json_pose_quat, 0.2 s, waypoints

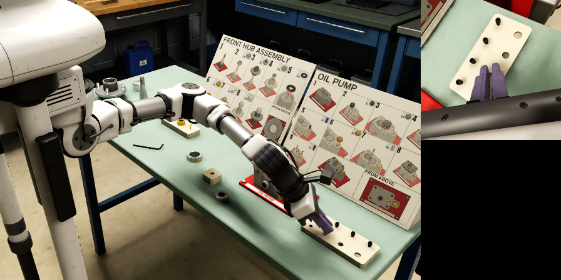R 598 -474 43, 39 -52 -76, -79 -61 0, 6. Base. Camera -131 -783 717, 62 59 -51, 69 -72 1
{"arm": {"position": [0.598, -0.474, 0.043], "rotation": [0.156, 0.841, -0.414, 0.311], "gripper": 0.006}, "base": [0.000, 0.000, 0.000]}

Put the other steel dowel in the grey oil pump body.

{"arm": {"position": [0.603, -0.454, 0.067], "gripper": 0.000}}
